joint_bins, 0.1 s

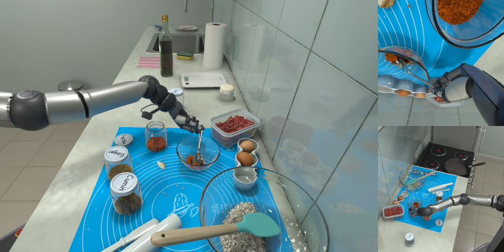R joints 79 46 100 44 35 60 103, 643 -534 68, 23 -97 -10, 41 19 -89, 0, tips 13 35 104, 18 45 106, 4 44 104, -8 34 50. Torso joints 785. Camera 221 -879 472, 59 55 -59, 70 -72 3

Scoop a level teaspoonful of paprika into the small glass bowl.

128 139 133 143 136 126 126 0 128 128 128 128 128 128 128 128 128 128 128 127 128
